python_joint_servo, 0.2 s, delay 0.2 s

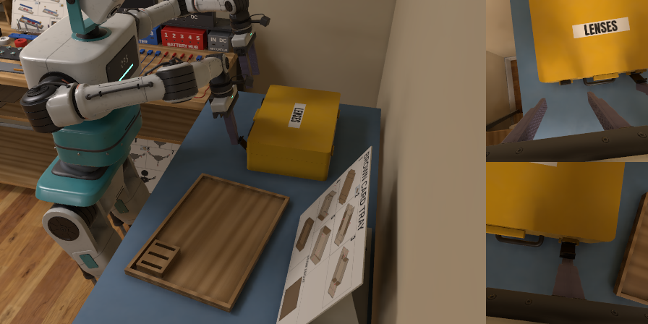R joints 101 -13 -108 81 -87 73 -84, 419 128 58, 20 -1 -98, -5 -100 0, 0. L joints 78 75 -64 115 86 -95 36, 435 359 161, 21 -1 -98, -5 -100 0, 90. Torso joints 373. Base. Camera 676 -1125 934, -14 79 -60, 98 18 0
right.servo_j([1.768, -0.222, -1.891, 1.409, -1.525, 1.268, -1.463])
right.gripper.move(0.000)
left.servo_j([1.367, 1.302, -1.116, 2.015, 1.507, -1.660, 0.636])
left.gripper.move(0.090)
torso.move(0.373)
base.move(0.000, 0.000, 0.000)

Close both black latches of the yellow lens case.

right.servo_j([1.790, -0.208, -1.859, 1.346, -1.493, 1.302, -1.545])
right.gripper.move(0.017)
left.servo_j([1.406, 1.281, -1.087, 1.992, 1.537, -1.725, 0.634])
